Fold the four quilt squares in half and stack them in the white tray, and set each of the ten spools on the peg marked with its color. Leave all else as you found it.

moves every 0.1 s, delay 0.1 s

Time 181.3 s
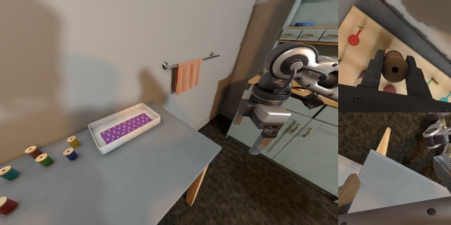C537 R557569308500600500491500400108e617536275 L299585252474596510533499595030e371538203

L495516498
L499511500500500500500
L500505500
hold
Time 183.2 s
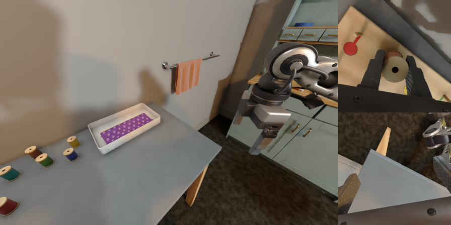C537 R557569308500600500491500400108e617536276 L299595251474596509533500595030e371538203

L500505500
L500505500
L500506500
L500505500
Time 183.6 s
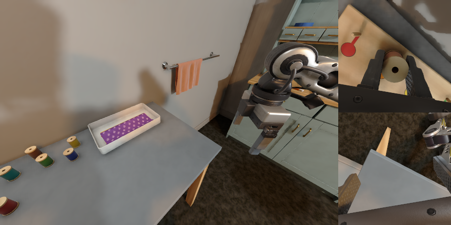C537 R557569308500600500491500400108e617536276 L299598251474596509533500595030e371538203

L500503500
L500502500
hold
hold
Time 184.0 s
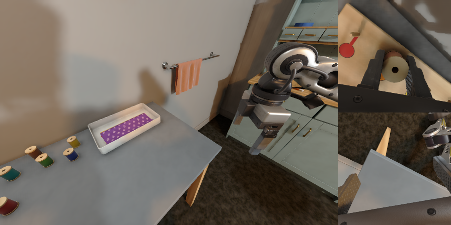C537 R557569308500600500491500400108e617536276 L299598251474596509533500595030e371538203

L500500500500500500513
hold
hold
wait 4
L500497500
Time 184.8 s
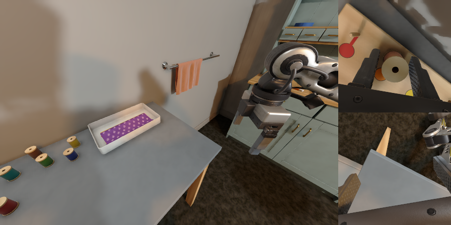C537 R557569308500600500491500400108e617536276 L299598251474596509533500595043e371538204

L500492500e500504500
L500482500
L501473501
L509473503500503500500
